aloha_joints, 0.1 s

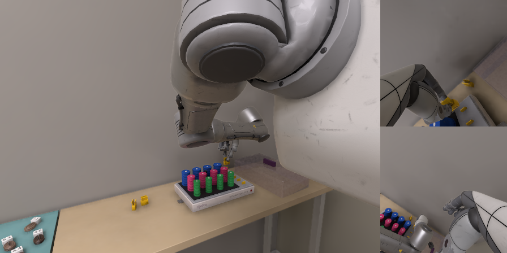R joints 91 72 -46 122 -95 99 -111, 485 -181 530, 0 0 -100, 100 0 0, 104, tips 9 -10 133, 25 112 135, 7 113 135, -11 113 131. L joints 64 -3 -77 66 20 -88 82, 655 -165 116, 4 21 -98, -100 -2 -4, 1, tips 17 -38 134, 18 -62 135, 7 -49 68, -11 -46 61. Torso joints 826. Base. Camera -109 379 466, 88 -42 -21, -43 -90 -2
[1.117, -0.057, -1.343, 1.145, 0.355, -1.532, 1.428, 0.01, 0.017, -0.038, 0.134, 0.018, -0.062, 0.135, 0.007, -0.049, 0.068, -0.011, -0.046, 0.061, 1.584, 1.253, -0.808, 2.124, -1.657, 1.724, -1.936, 1.00, 0.009, -0.010, 0.133, 0.025, 0.112, 0.135, 0.007, 0.113, 0.135, -0.011, 0.113, 0.131, 0.826, 0.000, 0.000, 0.000]

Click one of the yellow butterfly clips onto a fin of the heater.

[1.138, -0.058, -1.402, 1.124, 0.392, -1.510, 1.485, 0.00, 0.017, -0.049, 0.130, 0.019, -0.052, 0.132, 0.007, -0.049, 0.067, -0.011, -0.046, 0.061, 1.585, 1.252, -0.808, 2.123, -1.657, 1.725, -1.935, 1.00, 0.009, -0.010, 0.133, 0.025, 0.112, 0.135, 0.007, 0.113, 0.135, -0.011, 0.113, 0.131, 0.826, 0.000, 0.000, 0.000]
